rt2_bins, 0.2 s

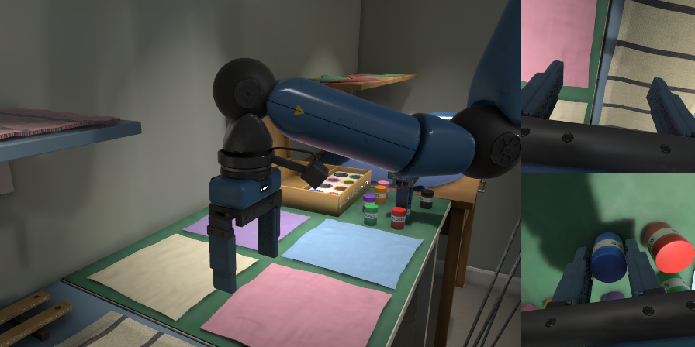R 352 -186 36, 0 0 -100, 0 100 0, 39. L 412 485 166, 0 0 -100, 0 100 0, 94. Base. Camera 146 886 426, 50 -82 -27, -85 -52 -1

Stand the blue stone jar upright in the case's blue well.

0 128 128 129 128 128 128 157 128 128 128 128 128 128 0 128 128 128
